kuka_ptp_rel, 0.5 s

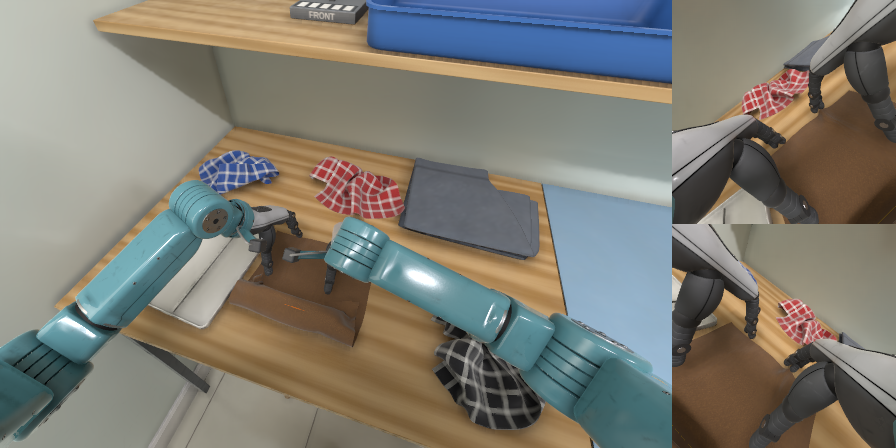R joints 55 5 -70 92 13 -84 78, 496 67 814, -2 19 -98, 100 -4 -3, 96, tips 15 -11 123, 21 105 124, 4 105 126. L joints 31 31 -27 106 37 -73 20, 516 177 813, -7 -16 -98, -96 28 2, 96, tips 15 11 123, 21 -100 126, 4 -104 125. Torso joints 271. Base. Head 9 49. Camera 159 12 1323, 65 10 -75, 15 -99 0

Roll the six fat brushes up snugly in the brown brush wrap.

R: PTP_REL {A1 1.43, A2 -0.24, A3 1.40, A4 -0.25, A5 1.42, A6 -0.82, A7 -1.32}
L: PTP_REL {A1 2.47, A2 -0.59, A3 0.01, A4 -0.55, A5 0.72, A6 -1.95, A7 0.12}
